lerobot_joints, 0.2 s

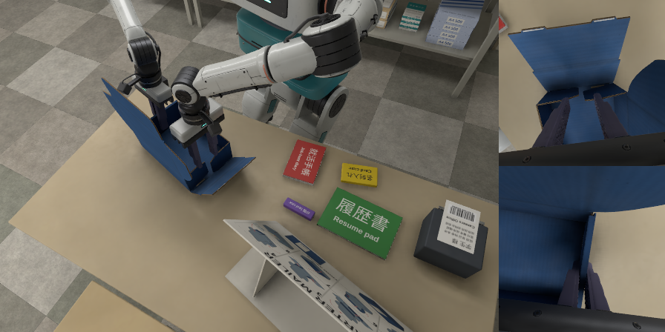R joints 94 31 -110 101 -96 70 -108, 469 -124 34, 11 0 -99, -1 -100 0, 10. L joints 112 23 -124 95 -71 63 -28, 478 110 85, 3 -2 -100, 100 0 3, 46. Torso joints 343. Base. Camera 737 596 823, -36 -42 -83, -70 71 -6
{"right_j1.pos": 94.4, "right_j2.pos": 31.0, "right_j3.pos": -109.7, "right_j4.pos": 101.3, "right_j5.pos": -95.6, "right_j6.pos": 70.2, "right_j7.pos": -108.1, "right_grip.pos": 8, "left_j1.pos": 111.6, "left_j2.pos": 23.2, "left_j3.pos": -123.9, "left_j4.pos": 94.9, "left_j5.pos": -71.0, "left_j6.pos": 62.9, "left_j7.pos": -28.4, "left_grip.pos": 36, "t1.pos": 342.6, "forward.pos": 0.0, "left.pos": 0.0, "turn_left.pos": 0.0}

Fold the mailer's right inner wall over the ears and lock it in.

{"right_j1.pos": 93.6, "right_j2.pos": 30.5, "right_j3.pos": -110.1, "right_j4.pos": 100.0, "right_j5.pos": -95.7, "right_j6.pos": 69.7, "right_j7.pos": -109.0, "right_grip.pos": 6, "left_j1.pos": 109.9, "left_j2.pos": 22.7, "left_j3.pos": -124.6, "left_j4.pos": 93.5, "left_j5.pos": -71.3, "left_j6.pos": 62.4, "left_j7.pos": -29.1, "left_grip.pos": 37, "t1.pos": 343.3, "forward.pos": 0.1, "left.pos": 0.1, "turn_left.pos": 0.0}
